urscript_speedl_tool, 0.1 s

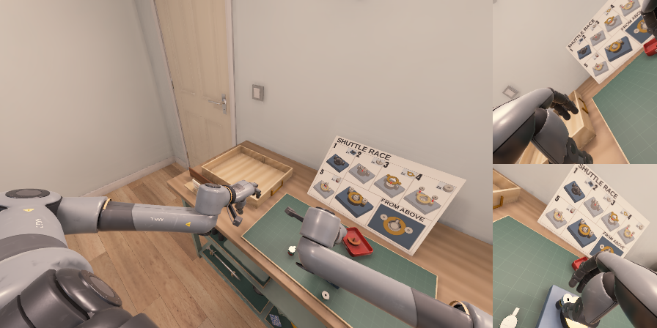R 241 547 344, 0 100 2, 81 -1 59, 27, tips 18 25 123, 25 68 124, 6 69 124, -13 41 60. L 8 515 484, 13 94 32, -64 33 -70, 69, tips 16 -4 124, 27 -89 125, 6 -89 125, -13 -40 67. Camera 1441, 0 57 82, 100 0 0

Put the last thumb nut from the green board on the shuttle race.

speedl(in_tool([-0.025, -0.027, -0.044, -0.18, 0.19, -0.62]), a=5) # right
rq_move(174) # right
set_thumb([0.000, 0.000, 0.000]) # right
set_index([0.000, 0.000, 0.000]) # right
set_middle([0.000, 0.000, 0.000]) # right
set_ring([0.001, -0.005, 0.019]) # right
speedl(in_tool([0.000, 0.000, 0.000, 0.00, 0.00, 0.00]), a=5) # left
rq_move(71) # left
set_thumb([0.000, 0.000, 0.000]) # left
set_index([0.000, 0.000, 0.000]) # left
set_middle([0.000, 0.000, 0.000]) # left
set_ring([0.000, 0.000, 0.000]) # left
